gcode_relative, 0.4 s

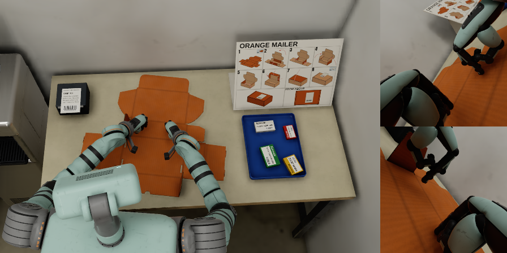R 565 -89 13, 31 16 -94, 83 44 35, 0, tips 17 37 68, 14 43 105, 5 37 63. L 569 6 41, 29 -18 -94, -80 50 -34, 0, tips 17 -37 67, 14 -40 105, 5 -37 63. Base. Camera -238 -185 1572, 47 1 -88, 6 -100 3

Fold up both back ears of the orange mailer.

T1 G91 G1 X-2.7 Y-62.5 Z33.3 A0.1 B0.1 C-5.7 S0.0
T1 M100 (index) 1.4 -7.9 -1.0
T2 G91 G1 X-0.2 Y0.0 Z-31.3
